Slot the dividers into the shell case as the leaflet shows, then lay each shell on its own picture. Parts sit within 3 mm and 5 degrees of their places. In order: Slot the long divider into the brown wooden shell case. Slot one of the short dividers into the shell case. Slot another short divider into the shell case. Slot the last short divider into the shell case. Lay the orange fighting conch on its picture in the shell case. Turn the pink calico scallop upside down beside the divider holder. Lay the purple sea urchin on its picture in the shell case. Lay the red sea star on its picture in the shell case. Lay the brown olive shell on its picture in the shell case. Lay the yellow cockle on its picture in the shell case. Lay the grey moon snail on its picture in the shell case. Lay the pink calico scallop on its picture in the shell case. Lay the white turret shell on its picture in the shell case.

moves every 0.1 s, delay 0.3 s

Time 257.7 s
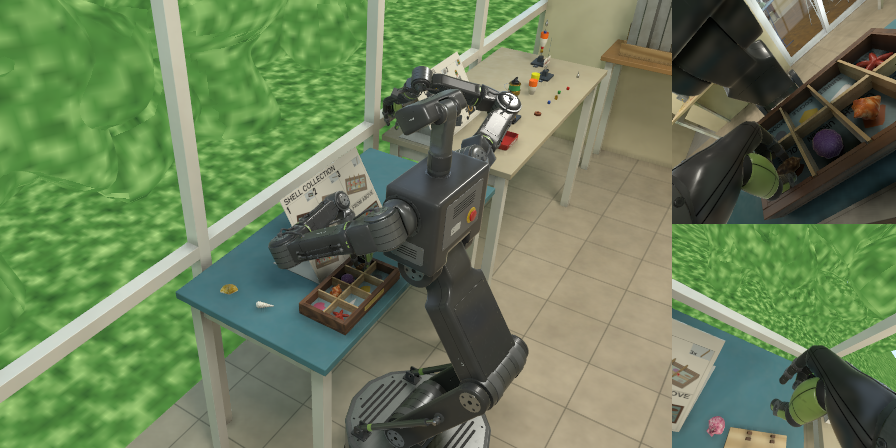C535 R554769779500600500434500575013t514527625i515566626m506544574r490540566l478539560e643744757 L524844676500600501418499558007t515468624i515437625m507456564r490458558l478459552e471793628

Lt500498500i500502500
Lt500501500i500499500
Lt500503500i500497500
Lt500503500i500497500
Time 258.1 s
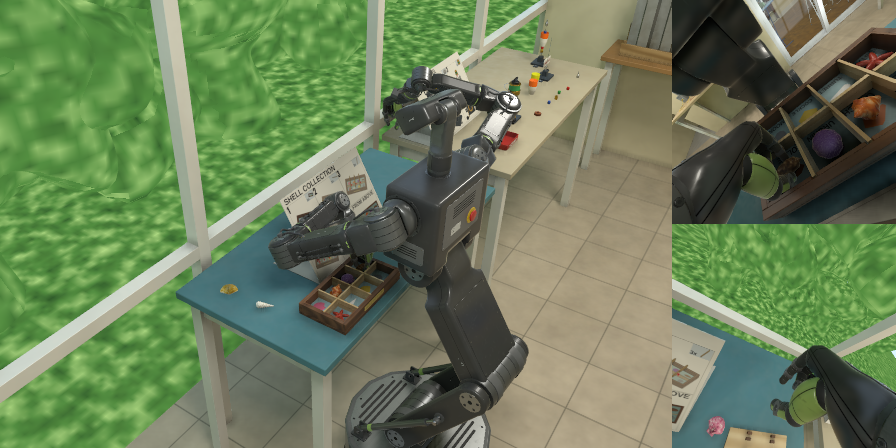C535 R554769779500600500434500575013t514527625i515566626m506544574r490540566l478539560e643744757 L524844676500600501418499558007t515469624i516437625m507456564r490458558l478459552e471793628

Li500497500
Lt500504500
Li499496500
Lt500505500
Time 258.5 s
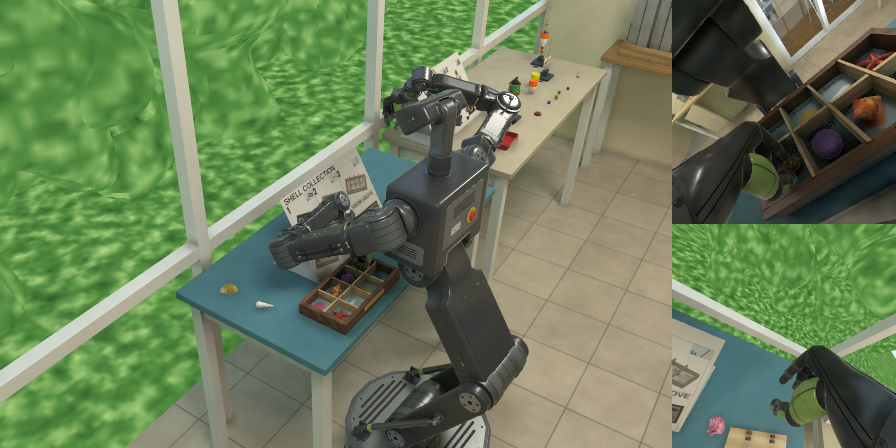C535 R554769779500600500434500575013t514527625i515566626m506544574r490540566l478539560e643744757 L524844676500600501418499558008t515469624i516436625m507456564r490458558l478459552e471793628

Lt500506500i499495500
L500499499500500500500t501507501
Lt501508501i500493501
Lt501509501
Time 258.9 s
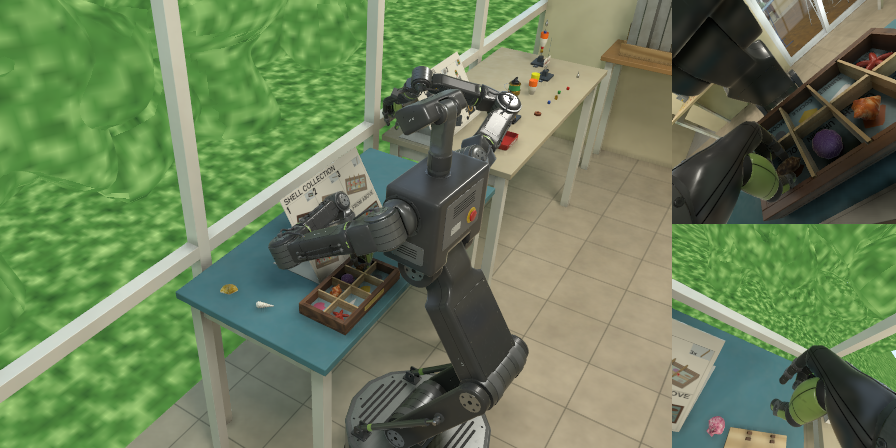C535 R554769779500600500434500575013t514527625i515566626m506544574r490540566l478539560e643744757 L524844675500600501418499558007t514468623i515437625m507456564r490458558l478459552e471793628

Lt501509501i500492501
Lt500510501i499492501
Lt500511502i499491501
Lt500512502
